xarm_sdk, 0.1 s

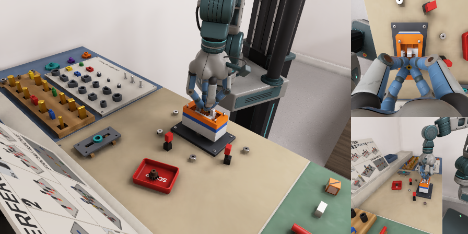R 366 322 119, 0 0 -100, 91 -41 0, 9, tips 0 -14 157, 13 0 157, 0 14 158, -15 0 157. Base. Camera 740 841 537, -38 -71 -60, -89 45 3
arm.set_servo_cartesian([365.6, 322.3, 119.4, -179.9, 0.1, 65.9])
arm.set_gripper_position(48)
arm.move_thumb(0.0, -14.4, 157.4)
arm.move_index(13.2, 0.0, 157.5)
arm.move_middle(0.0, 13.7, 157.8)
arm.move_ring(-15.0, 0.0, 157.2)
base.move(0.0, 0.0, 0.0)

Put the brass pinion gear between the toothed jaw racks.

arm.set_servo_cartesian([365.6, 322.5, 114.2, -179.9, 0.1, 65.9])
arm.set_gripper_position(0)
arm.move_thumb(0.0, -10.2, 155.2)
arm.move_index(5.3, 0.0, 153.4)
arm.move_middle(0.0, 5.2, 153.5)
arm.move_ring(-8.2, 0.0, 153.9)
base.move(0.2, 0.0, 0.0)
